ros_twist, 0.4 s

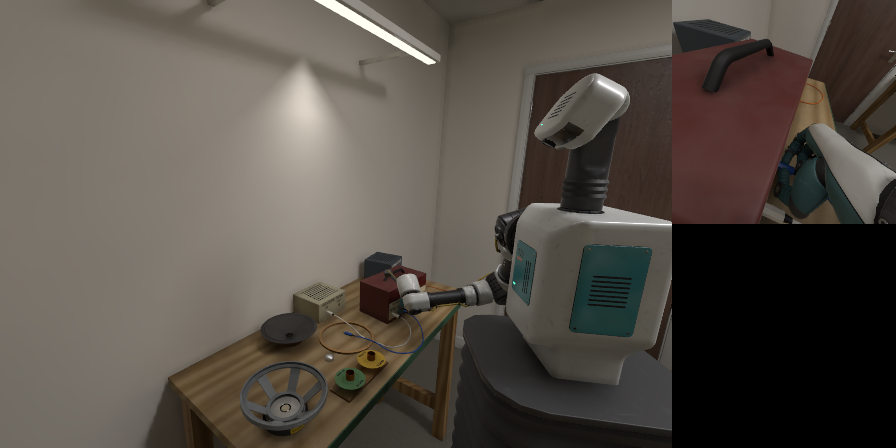R 263 -544 27, 29 -22 -93, -60 -80 0, 0, tips 17 36 106, 19 56 108, 6 45 63, -10 43 56, -22 42 51. Base. Camera 328 620 646, 17 -96 -22, -98 -18 0

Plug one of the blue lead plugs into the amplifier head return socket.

twist: {linear: {x: 0.009, y: -0.006, z: -0.001}, angular: {x: 0.00, y: 0.00, z: 0.00}}
gripper: {position: 0.000}
thumb: {thumb_x: -0.003, thumb_y: 0.003, thumb_z: -0.007}
index: {index_x: -0.001, index_y: 0.001, index_z: 0.005}
middle: {middle_x: 0.000, middle_y: 0.000, middle_z: 0.000}
ring: {ring_x: 0.000, ring_y: 0.000, ring_z: 0.000}
little: {little_x: 0.000, little_y: 0.000, little_z: 0.000}
cmd_vel: {linear: {x: 0.000, y: 0.000}, angular: {z: 0.000}}
